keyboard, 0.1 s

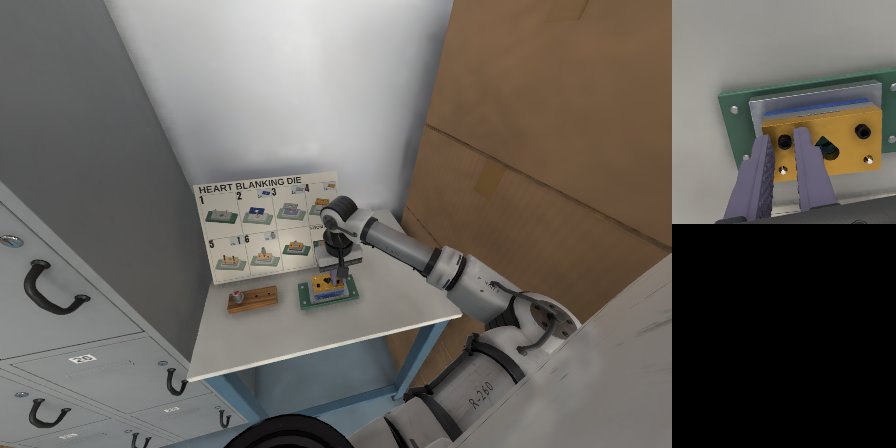R 7 508 390, 0 100 1, -95 0 -30, 16. Base. Camera 578, 0 63 78, 100 0 0

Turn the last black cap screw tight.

> q4 x16
